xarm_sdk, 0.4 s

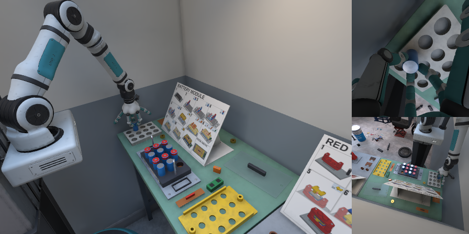R 453 311 72, 2 12 -99, -14 -98 -12, 27, tips 0 -20 146, 108 -35 133, 13 18 146, -13 18 146, -109 -35 133. Base. Camera 234 -721 656, 38 78 -49, 87 -48 -10
arm.set_servo_cartesian([453.1, 310.6, 72.2, -173.1, -0.2, -8.0])
arm.set_gripper_position(147)
arm.move_thumb(0.0, -20.1, 146.4)
arm.move_index(108.0, -34.9, 133.1)
arm.move_middle(13.2, 18.1, 145.9)
arm.move_ring(-13.0, 18.5, 146.4)
arm.move_little(-108.6, -35.2, 133.1)
base.move(0.0, 0.0, 0.0)

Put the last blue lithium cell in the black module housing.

arm.set_servo_cartesian([453.5, 308.9, 93.1, -173.1, -0.2, -8.0])
arm.set_gripper_position(69)
arm.move_thumb(0.0, -7.5, 139.9)
arm.move_index(99.0, -32.0, 139.7)
arm.move_middle(7.6, 10.4, 141.1)
arm.move_ring(-6.1, 8.1, 141.2)
arm.move_little(-99.2, -32.2, 140.9)
